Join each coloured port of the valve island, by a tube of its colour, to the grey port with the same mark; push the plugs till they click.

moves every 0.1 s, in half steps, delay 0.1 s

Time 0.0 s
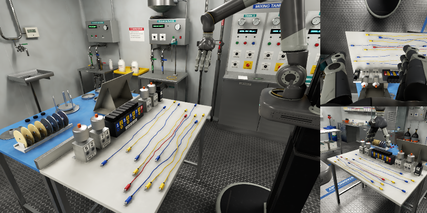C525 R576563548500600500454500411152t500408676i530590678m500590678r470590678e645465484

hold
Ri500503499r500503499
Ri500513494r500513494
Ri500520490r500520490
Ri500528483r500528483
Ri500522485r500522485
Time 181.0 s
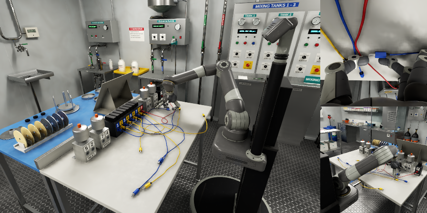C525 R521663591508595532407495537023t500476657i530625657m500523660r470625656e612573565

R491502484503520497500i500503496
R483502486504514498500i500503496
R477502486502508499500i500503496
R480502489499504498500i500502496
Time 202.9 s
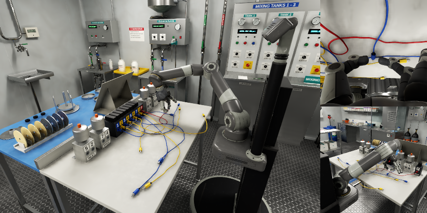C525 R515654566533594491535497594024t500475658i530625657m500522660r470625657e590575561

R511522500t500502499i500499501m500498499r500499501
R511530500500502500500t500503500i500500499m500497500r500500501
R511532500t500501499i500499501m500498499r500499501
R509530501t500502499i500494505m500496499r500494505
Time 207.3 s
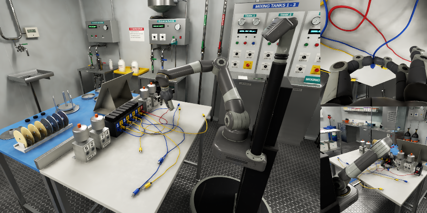C525 R517649564517597516461492591000t500486658i530604672m500509660r470595676e603567558

R491500499502468504500
R489500500502468506500i500497501
R489500500501470506500e517506510
R491500504501470506500i500497501e518508512
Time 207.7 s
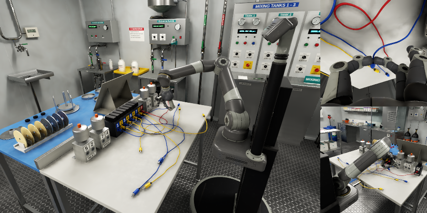C525 R515649564509598520440489579000t500486658i530598675m500509660r470595676e606566558

R490502502502470506500e519508509
R490502502502470506500
R490502502501468506500
R491502504501468506500
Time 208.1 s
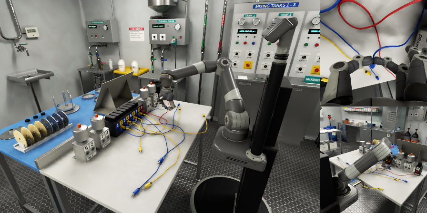C525 R512649564499597522423485562000t500486658i530595676m500509660r470595676e609568560

R490502502502470506500
R490502502502470506500
R491502504501468506500e520516516
R491502504501468506500e520520517
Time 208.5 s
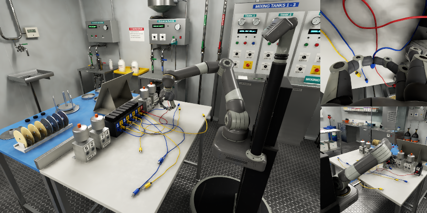C525 R510650565490597522411481541000t500486658i530595676m500509660r470595676e614570562

R491502504502470506500e520518516
R491500504502470506500
R491502504501470506500
R491504504501470506500
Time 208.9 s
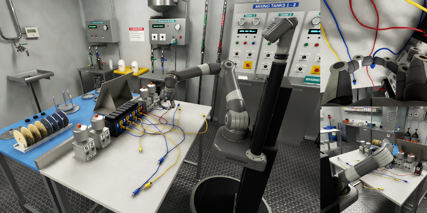C525 R508650566480596520405477519000t500486658i530595676m500509660r470595676e618574566

R491502504502468506500
R492502506502468506500
R492502506502470506500e514528518
R490502507501470506500
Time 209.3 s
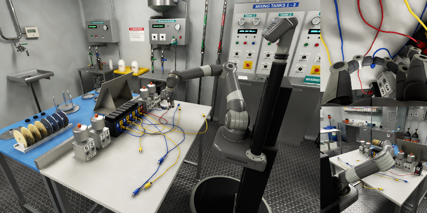C525 R505651567472595516404473494000t500486658i530595676m500509660r470595676e622578568

R489502505501468506500
R489502505502468506500
R489502505502470504500
R490502507501470506500
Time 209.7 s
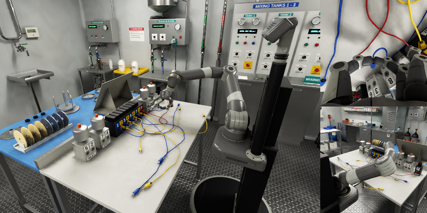C525 R503651568465593509409469471000t500486658i530595676m500509660r470595676e625584572

R492504506501470506500
R492502506502470506500e504530516
R489502505502468506500
R490502507502468506500
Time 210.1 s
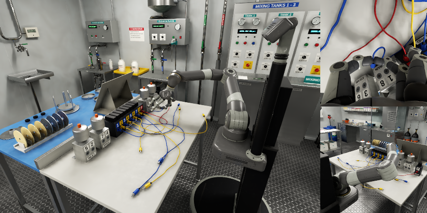C525 R500651569460592501420466450000t500486658i530595676m500509660r470595676e626590575

R490502507502470506500
R490502507500470504500
R490502507500470504500
R488502507502470506500
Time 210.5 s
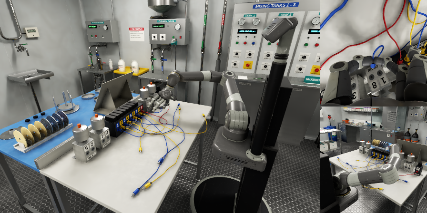C525 R498652570458590492436464432000t500486658i530595676m500509660r470595676e626595578

R485502506502470506500e486528513
R483502507502472506500
R482502510502476504500
R480502509501486502500
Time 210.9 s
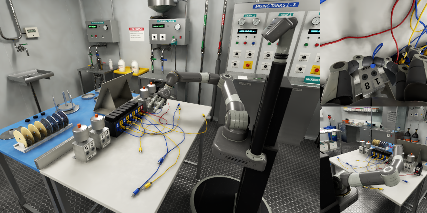C525 R495652572457589484455463419000t500486658i530595676m500509660r470595676e624601580

R480502509500494500500
R489500505t500504498i500499500m500493496
Rt500502499i500501500m500495498r500501500
Ri500505498m500496498r500506498
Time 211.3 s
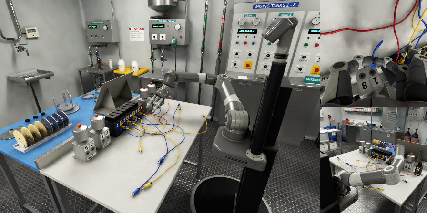C525 R491653573457589481459463417000t500486658i530595676m500509660r470595676e619602581

R501500502i500508496r500508496
R499500503501500502500i500508496r500508496
R496500502499500503500i500507496r500506496
R493500503496502506500
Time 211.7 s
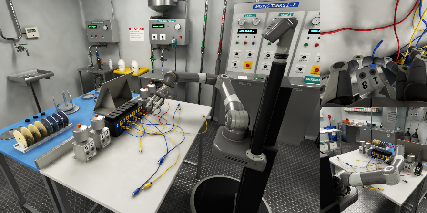C525 R491653573457588482459463417000t500486658i530603672m500509660r470603672e619602581

R487500505495502509500
R484498509494502511500i500502499r500502499
R483498507495502509500
R483500507
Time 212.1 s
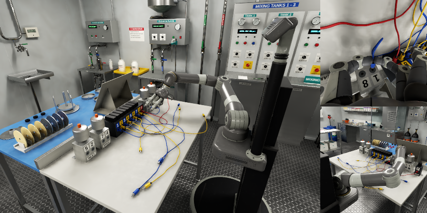C525 R488652575451584479460457419000t500486658i530607670m500509660r470606670e620606582

R485500506501500502500
R489500505e490508502
R489500505
R487500505
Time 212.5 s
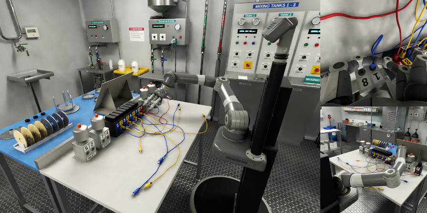C525 R485652576450584479461456419000t500486658i530607670m500509660r470607670e618607583

R491500504
hold
Rt500503499i500498501m500495497r500498501
Ri500495503m500494497r500496503
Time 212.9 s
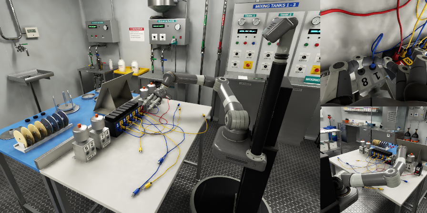C525 R484652576450584479461456419000t500486658i530607670m500509660r470607670e616608583

R497500503498500501500t500504498i500493504m500493496r500493504
R497500503490500507500t500505498i500493504m500492496r500492504
R497500503479502513500i500494503
R497500503474502515500i500495502r500495502
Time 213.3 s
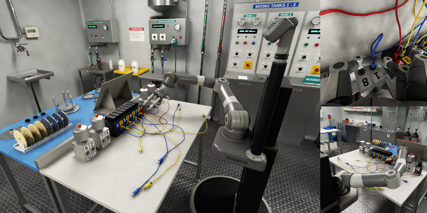C525 R484652576447581474462450422000t500486658i530600674m500509660r470599674e617610583

R496502502474500515500
R497502503471500514500i500497501m500492495
R497500503473500514500e503562507
R495500504483500505500
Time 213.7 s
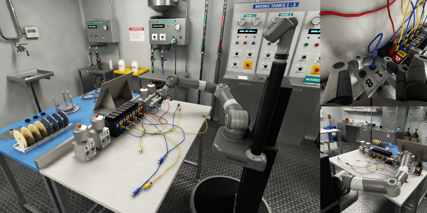C525 R484652576439568459468432435000t500486658i530595676m500509660r470596675e621623585

R493500503492500497500
R490498502496500495500
R489500505498500494500
R488500507
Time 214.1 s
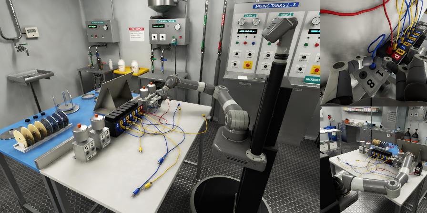C525 R483652577440566455467428439000t500486658i530595676m500509660r470596675e619626586

R483500507
R481502510500500500500
R479502511
R481500510
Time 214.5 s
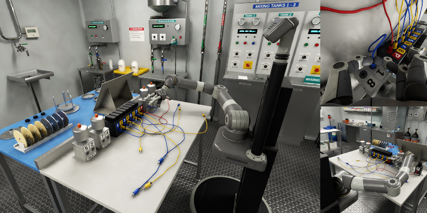C525 R482652577441566454466428440000t500486658i530595676m500509660r470596675e617625586

hold
hold
R492498506r500499501
R496498502t500501499i500507497m500497498r500507497
R498498501t500495500i500517491m500507499r500520489
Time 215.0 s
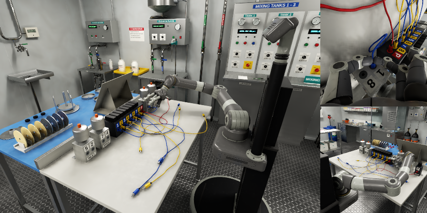C525 R482652577441566454466428440000t500486657i530595676m500509660r470596676e617625586

R500498500500500500500t500490500i500522487m500513500r500518490
R506490504t500490501m500514501r500518488
R515480509t500491501i500515489m500509501r500512490e506494499
R528462510501502497500t500496500r500509492e521486498
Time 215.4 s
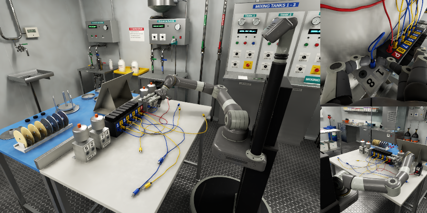C525 R482651577441566455466428440017t500478658i530615665m500519660r470615665e617624586

R541446504503504497500t500499500m500501500
R558434493503510492500
R571434483504516485500
R582442474507522480500e571426474
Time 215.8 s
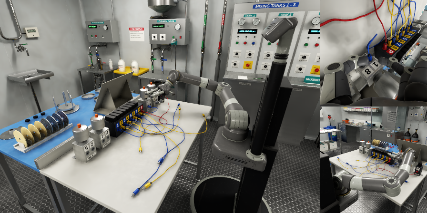C525 R491640578441569458461430440025t500475658i530624658m500523660r470620661e625618584

R587454469508524477500e573426467
R591464468508524477500e574428460
R593472467508524477500e572432454
R595480468508524477500e569436449
